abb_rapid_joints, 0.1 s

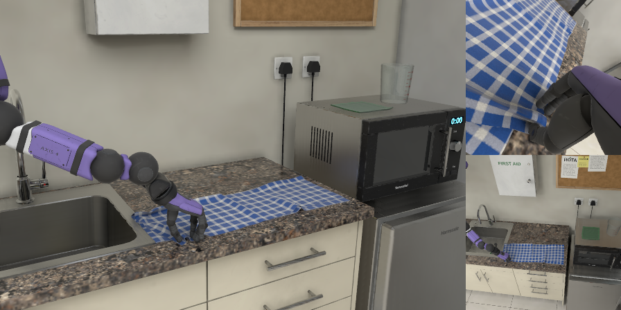R joints 34 5 72 -28 -42 -10, 444 -160 916, 0 0 -100, 100 2 0, 24, tips 15 30 122, 21 69 123, 4 68 123, -13 66 120, -28 69 108. Torso joints 551. Base. Camera -6 -1165 1451, 48 83 -28, 86 -50 1
MoveAbsJ [34.1,5.0,72.1,-28.2,-41.8,-9.7], vmax, fine, tool0;
g_MoveTo 23.6;
Set_thumb [15.4,29.6,121.9];
Set_index [21.3,68.7,123.3];
Set_middle [4.1,67.6,123.2];
Set_ring [-12.5,66.2,119.8];
Set_little [-27.9,69.3,107.9];
Set_torso [551.0];
Set_base [0.0,0.0,0.0];

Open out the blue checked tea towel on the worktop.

MoveAbsJ [33.8,5.2,71.6,-27.9,-41.5,-9.8], vmax, fine, tool0;
g_MoveTo 0.0;
Set_thumb [20.4,66.6,102.9];
Set_index [20.3,45.7,116.3];
Set_middle [4.1,56.6,119.2];
Set_ring [-12.5,62.4,119.7];
Set_little [-27.9,63.3,107.9];
Set_base [0.0,-0.1,0.0];
